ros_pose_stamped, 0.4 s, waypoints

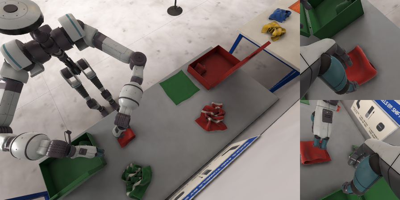R 775 -146 1015, 0 0 -100, 71 70 0, 56, tips 21 20 154, 30 96 154, 6 96 154. L 737 80 918, 1 33 -94, 0 94 33, 49, tips 22 -24 153, 30 -93 154, 6 -93 155. Base. Camera 1099 145 1988, -38 20 -90, 59 80 -7
right_pose: {position: {x: 0.7754, y: -0.1464, z: 1.0145}, orientation: {x: -0.386, y: -0.922, z: -0.001, w: 0.002}}
right_gripper: {position: 0.0557}
right_thumb: {thumb_x: 0.0212, thumb_y: 0.0198, thumb_z: 0.1535}
right_index: {index_x: 0.0299, index_y: 0.0957, index_z: 0.1543}
right_middle: {middle_x: 0.0056, middle_y: 0.0961, middle_z: 0.1542}
left_pose: {position: {x: 0.7373, y: 0.0801, z: 0.9183}, orientation: {x: 0.002, y: 0.986, z: 0.170, w: 0.003}}
left_gripper: {position: 0.0489}
left_thumb: {thumb_x: 0.0216, thumb_y: -0.0237, thumb_z: 0.1534}
left_index: {index_x: 0.0295, index_y: -0.0928, index_z: 0.1545}
left_middle: {middle_x: 0.0061, middle_y: -0.0932, middle_z: 0.1546}
base: {forward: 0.0000, left: 0.0000, turn_left: 0.000}

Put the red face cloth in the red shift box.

right_pose: {position: {x: 0.7754, y: -0.1469, z: 1.0143}, orientation: {x: -0.386, y: -0.922, z: -0.001, w: 0.002}}
right_thumb: {thumb_x: 0.0212, thumb_y: 0.0199, thumb_z: 0.1535}
right_index: {index_x: 0.0296, index_y: 0.0957, index_z: 0.1551}
right_middle: {middle_x: 0.0057, middle_y: 0.0964, middle_z: 0.1548}
left_pose: {position: {x: 0.7366, y: 0.0961, z: 0.9078}, orientation: {x: 0.003, y: 0.999, z: 0.036, w: 0.002}}
left_gripper: {position: 0.0501}
left_thumb: {thumb_x: 0.0217, thumb_y: -0.0228, thumb_z: 0.1534}
left_index: {index_x: 0.0303, index_y: -0.0935, index_z: 0.1545}
left_middle: {middle_x: 0.0060, middle_y: -0.0933, middle_z: 0.1546}
base: {forward: 0.0001, left: 0.0001, turn_left: 0.000}
